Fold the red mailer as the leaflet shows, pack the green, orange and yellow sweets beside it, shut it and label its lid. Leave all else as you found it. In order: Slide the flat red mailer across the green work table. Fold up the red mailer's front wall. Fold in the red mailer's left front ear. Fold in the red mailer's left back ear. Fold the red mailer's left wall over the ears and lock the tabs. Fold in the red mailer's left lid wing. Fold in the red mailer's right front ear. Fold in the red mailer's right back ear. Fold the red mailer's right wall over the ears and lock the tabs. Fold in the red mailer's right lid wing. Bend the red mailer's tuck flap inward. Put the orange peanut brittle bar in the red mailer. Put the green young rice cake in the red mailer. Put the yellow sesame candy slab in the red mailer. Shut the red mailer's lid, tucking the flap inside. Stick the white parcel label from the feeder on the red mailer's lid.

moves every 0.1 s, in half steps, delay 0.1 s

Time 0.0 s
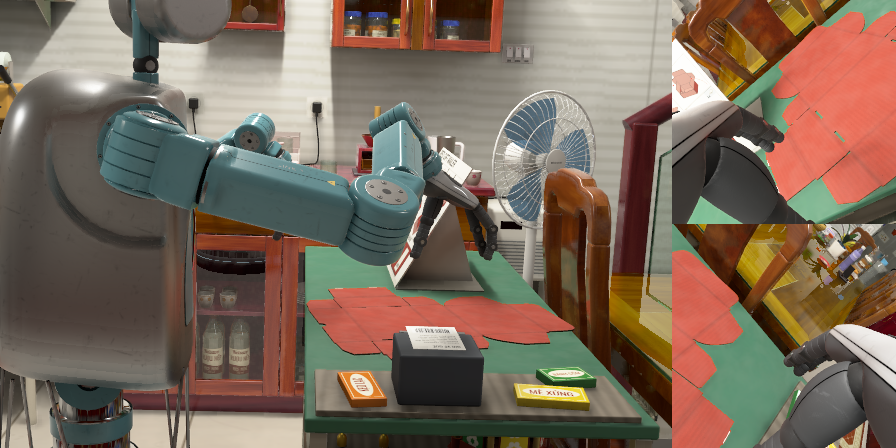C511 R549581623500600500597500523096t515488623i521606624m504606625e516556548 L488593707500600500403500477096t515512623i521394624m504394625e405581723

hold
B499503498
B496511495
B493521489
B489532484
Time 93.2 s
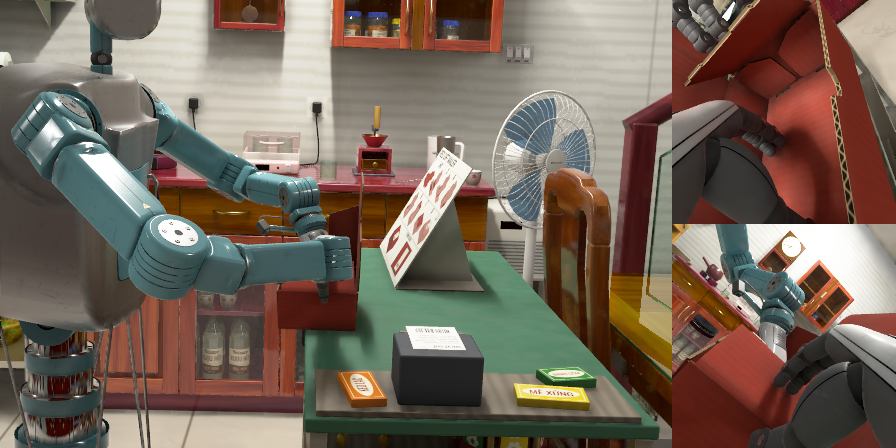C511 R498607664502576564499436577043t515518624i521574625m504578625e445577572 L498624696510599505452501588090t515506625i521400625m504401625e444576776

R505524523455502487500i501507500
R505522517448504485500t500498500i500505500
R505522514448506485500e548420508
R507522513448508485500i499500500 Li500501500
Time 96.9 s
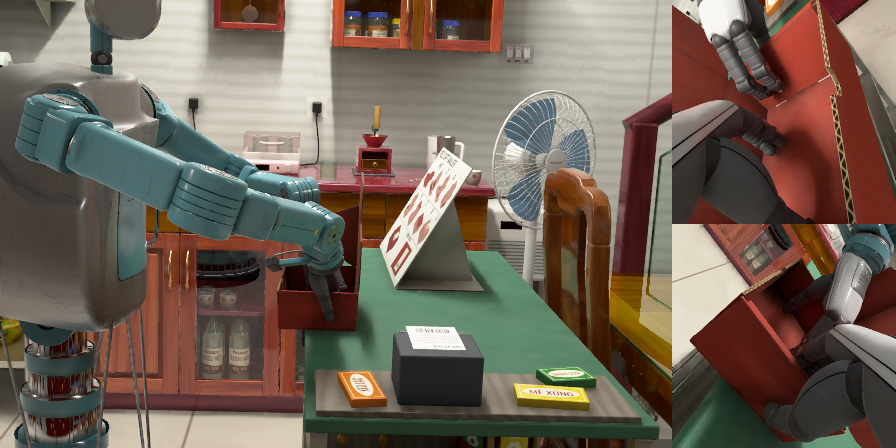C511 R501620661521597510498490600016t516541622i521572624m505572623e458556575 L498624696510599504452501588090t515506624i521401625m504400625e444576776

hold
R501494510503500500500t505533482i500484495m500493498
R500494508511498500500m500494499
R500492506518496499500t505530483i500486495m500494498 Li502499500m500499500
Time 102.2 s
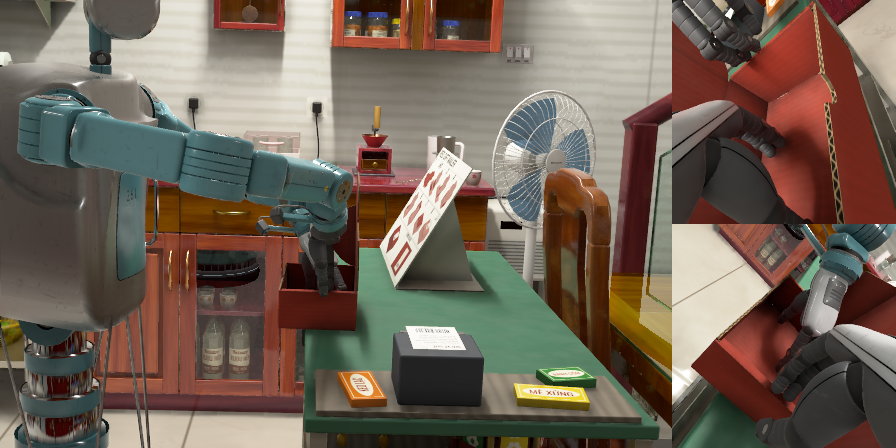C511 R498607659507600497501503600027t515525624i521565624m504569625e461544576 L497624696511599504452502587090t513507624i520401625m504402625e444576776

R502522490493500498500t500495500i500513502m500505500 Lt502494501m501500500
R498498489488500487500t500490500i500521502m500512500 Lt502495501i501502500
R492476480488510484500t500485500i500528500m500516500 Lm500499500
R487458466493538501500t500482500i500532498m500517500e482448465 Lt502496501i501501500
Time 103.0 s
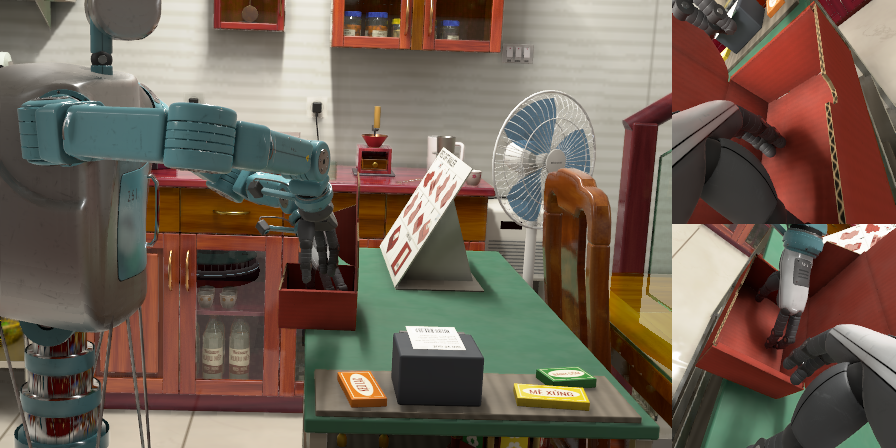C511 R494597647497600491541510591085t515499625i521603624m504595625e456533566 L498624696510599503452502588091t513508624i520402625m504402625e444576777

R498478442507586537500
R505486473517582536500
R514494503524576532500t500499500
R521496516527572529500
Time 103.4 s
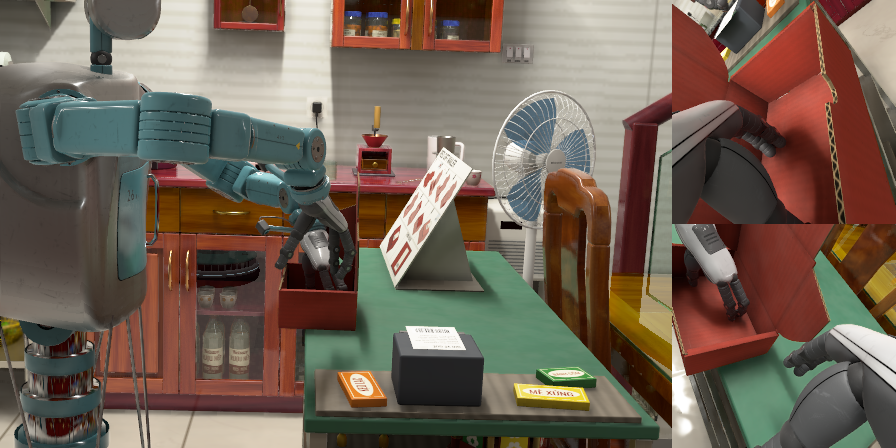C511 R493592637470595509583522552096t515489623i521605625m504606625e449530559 L498624696510599504452502588091t513508624i520401625m504402625e443576776

R523494519529572528500e500502500
R528492518530572530500
R529490517530572530500
R532490514529572528500
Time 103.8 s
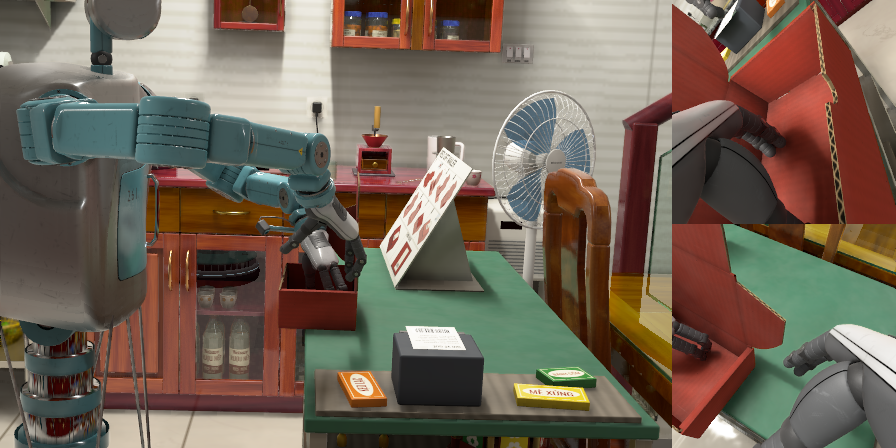C511 R497590642465582546593535509096t515488623i521604625m504607625e449531558 L498624696510599504452502588092t513508624i520402625m504402625e444576776

R535490514529572528500
R538490514528572531500e507498507
R541490512528572531500
R544490509529572528500
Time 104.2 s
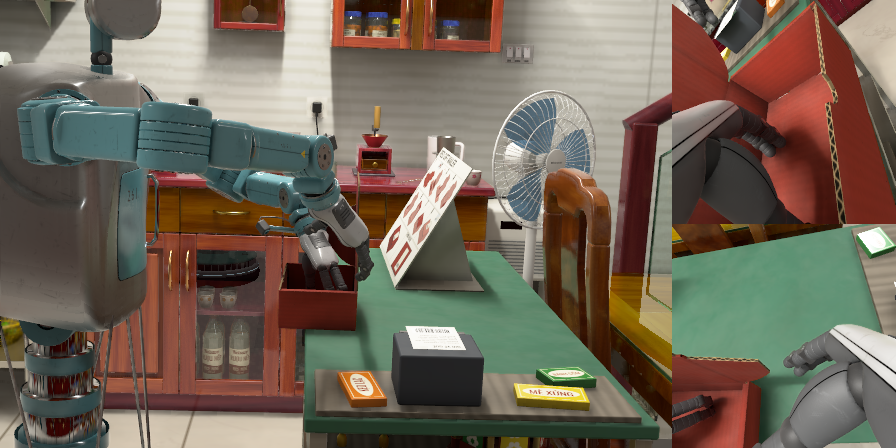C511 R505586647485560579574560469096t515488623i521604625m504607625e450532560 L498624696510599504452502588092t513508624i520402625m504402625e443576776

R541490512524568526500
R530494530518552522500
R521496549509534516500
R512500560502518511500e538488552
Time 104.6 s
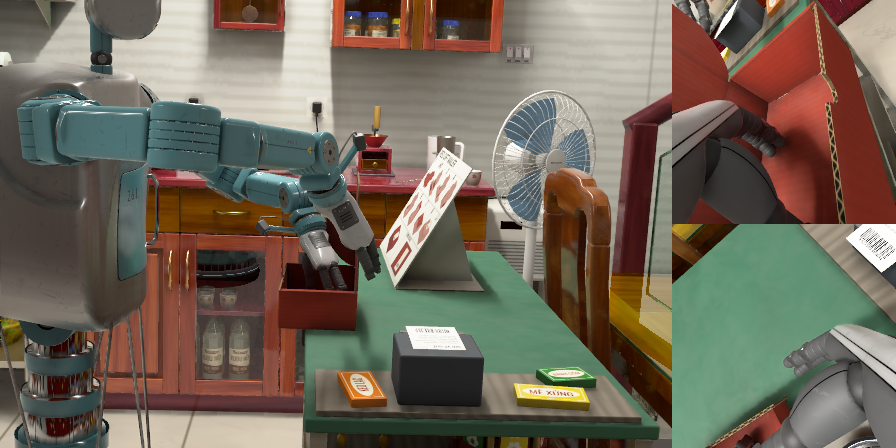C511 R513584651511547588547575454096t515488623i521604625m504607625e453533563 L498624696510599504452502588092t513508624i520402625m504402625e443576776

R506500554500506508500e532484549
R503502530498502504500e517492528
R501500510
hold
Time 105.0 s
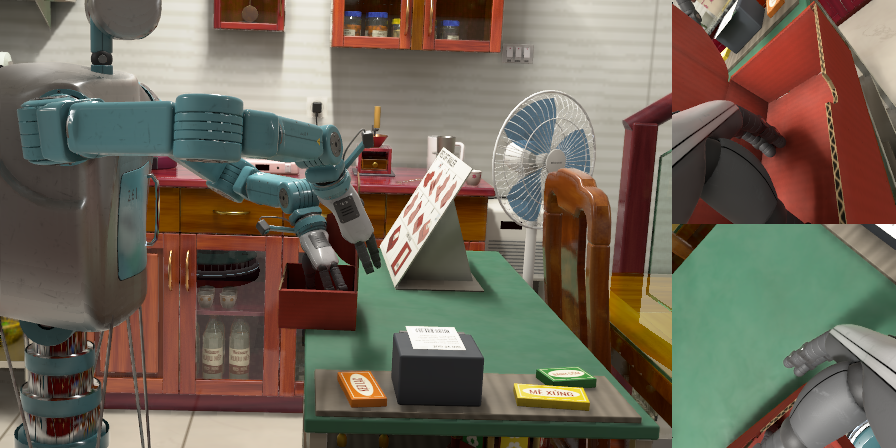C511 R514584661515547587538578451096t515488623i521604625m504607625e459531572 L498624696510599503452502588092t513508624i520401625m504402625e444576776

hold
R500500500495504513500
R494500500492510527500
R493500501489514532500
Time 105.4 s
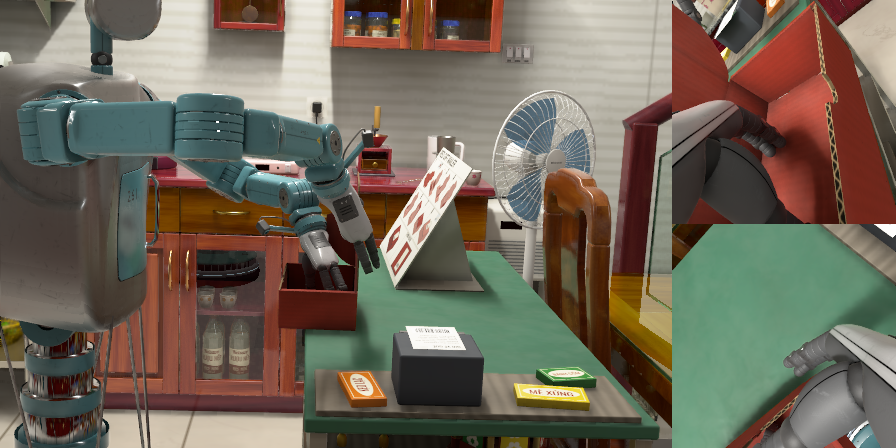C511 R514583661514550585532579448096t515488623i521604625m504607625e460529574 L498624696510599503452502588092t513508624i520402625m504402625e444576777

R493500501490514531500
R492500500496510531500
R489500500501510534500
R487500504507510534500t502499500m499499500
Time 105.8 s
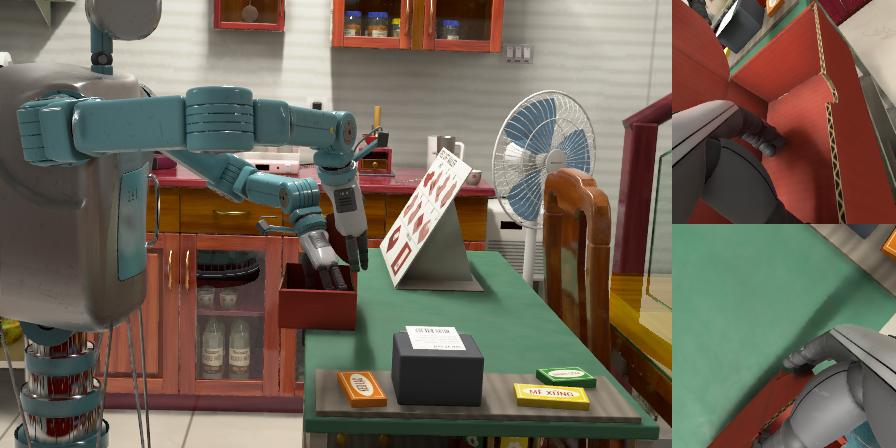C511 R511583661509557582509581443096t514488623i521604625m505607625e462529579 L498624696510599503452502588092t513508624i521402625m504402625e444576777

R486500505509510533500m498499500
R487502507514510530500
R488502508520510528500
R490504509523510522500m497498500
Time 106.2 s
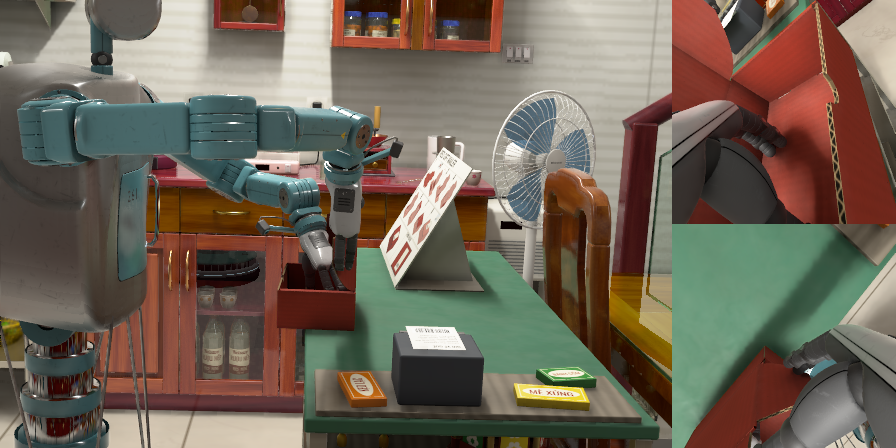C511 R508583662503550586486586450096t515489623i521604625m506607625e463533579 L498624696510599503452502588092t513508624i521402625m504402625e444576777

R491504511528510518500m497498500
R494504514529512514500
R494504514529512511500t501498499m498498500e488528478
R498502510520506506500
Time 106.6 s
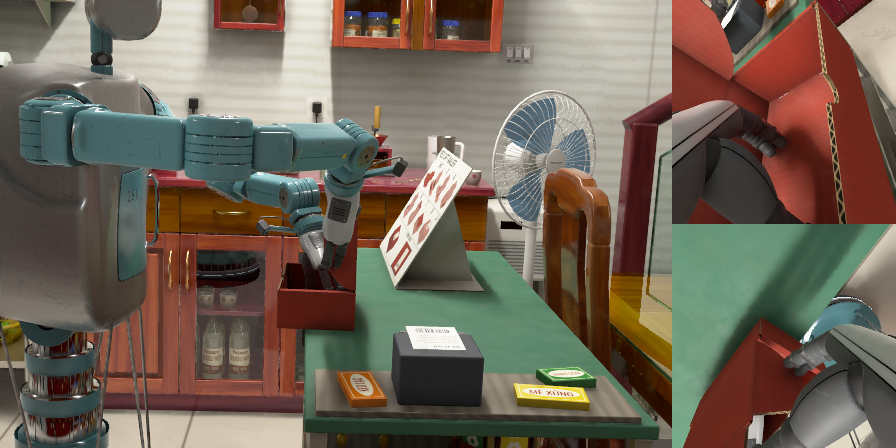C511 R506583664504536593473590467096t515488623i521604625m503607625e461538576 L498624696510599503452502588092t513508624i521402625m504402625e444576777

Rt500499500
Rt499500500
R501502501
Rm500498500
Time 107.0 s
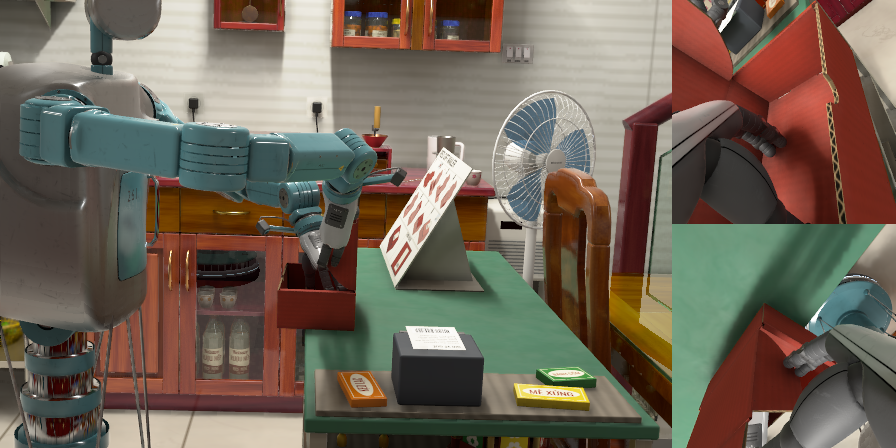C511 R506583665506528596470592475096t515488623i521604625m503607625e460540574 L498624696510599503452502588092t513508624i521402625m504402625e444576777

Rm501498501
hold
Rm501498501
hold
hold
hold
Rm501498500
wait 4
Rm501499501
hold
hold
hold
Rm500499500
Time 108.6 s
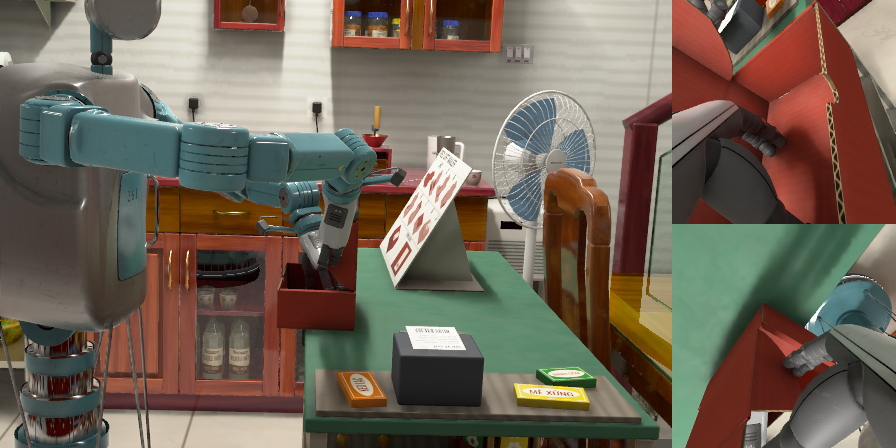C511 R505583665506528596470592475096t515488623i521604625m504606625e460540574 L498624696510599503452502588092t513508624i521402625m504402625e444576777

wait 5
Rm500499500
hold
hold
R499512490527510500500t500505501i500499500m500498500
R497520479549520503500t500512502i500493501m500493500
R498522474545526516500t500517501i500488500m500488500
R505516485528524531500m500488500
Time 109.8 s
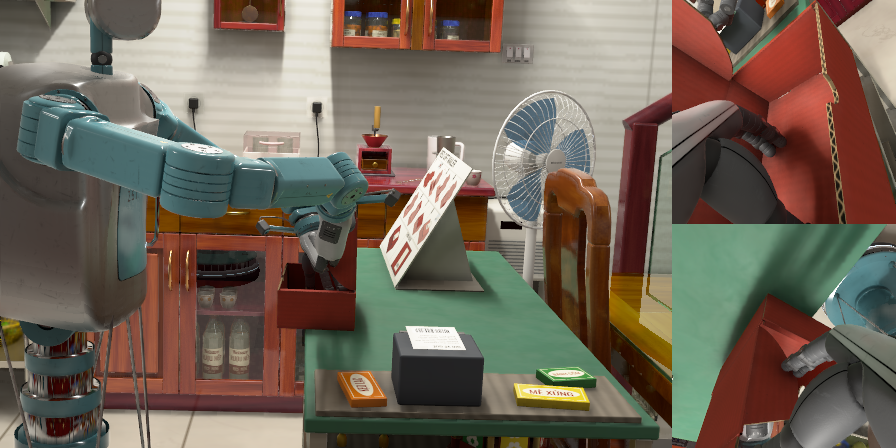C511 R505585662517504598464593502085t515498625i520596627m504601625e454551565 L498624696510599503452502588092t513508623i521402625m504401625e443576777

R511510498514518547500t500504500i501496498m500488500
R515506502499512555500t500502500m500495500
R518492516478492544500i500497500m500495500
R517480528462474527500t500515500i500491501
